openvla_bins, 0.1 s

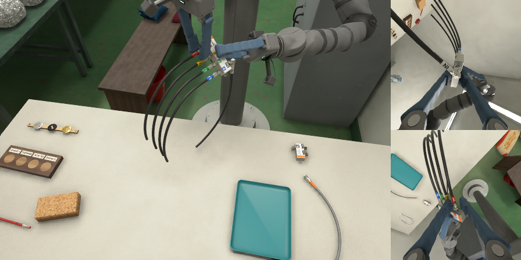R 10 -196 690, 13 54 83, -65 -58 48, 21. L 56 -194 715, -88 21 -43, 41 -12 -90, 16. Camera 753, -4 -62 -78

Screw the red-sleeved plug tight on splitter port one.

129 128 128 130 129 127 43 127 127 131 153 109 145 0
